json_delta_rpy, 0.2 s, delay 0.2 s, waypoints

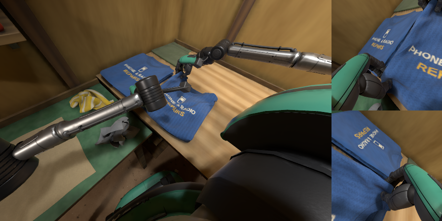R 498 -388 892, 12 2 -99, 95 28 12, 3, tips 16 41 122, 22 60 126, 5 58 125, -13 55 123, -28 54 109. L 420 -158 890, 13 -2 -99, -97 19 -14, 0, tips 17 -44 121, 23 -59 126, 5 -59 126, -13 -52 122, -28 -54 109. Base. Head -32 46. Camera 139 -42 1246, 47 -36 -81, -52 -85 9

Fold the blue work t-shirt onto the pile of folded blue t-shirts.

{"right": {"position": {"x": 1.9, "y": 0.3, "z": 4.6}, "rotation": {"roll": 0.3, "pitch": -1.4, "yaw": 0.0}, "grip": 0.00, "thumb": {"thumb_x": 2.8, "thumb_y": 29.1, "thumb_z": -14.1}, "index": {"index_x": -1.7, "index_y": -20.8, "index_z": -8.4}, "middle": {"middle_x": 0.3, "middle_y": -9.7, "middle_z": -4.9}, "ring": {"ring_x": 0.0, "ring_y": -2.4, "ring_z": -1.3}, "little": {"little_x": 0.0, "little_y": -0.1, "little_z": 0.0}}, "left": {"position": {"x": 0.4, "y": -0.1, "z": 4.7}, "rotation": {"roll": 0.2, "pitch": -0.7, "yaw": 0.0}, "thumb": {"thumb_x": 2.3, "thumb_y": -24.5, "thumb_z": -13.2}, "index": {"index_x": -3.3, "index_y": 19.9, "index_z": -8.5}, "middle": {"middle_x": 0.0, "middle_y": 11.0, "middle_z": -5.0}, "ring": {"ring_x": 0.2, "ring_y": -0.6, "ring_z": -0.6}, "little": {"little_x": 0.0, "little_y": 0.1, "little_z": 0.0}}, "base": {"forward": -0.6, "left": 0.3, "turn_left": 0.0}, "head": {"pan": 0.4, "tilt": 0.0}}
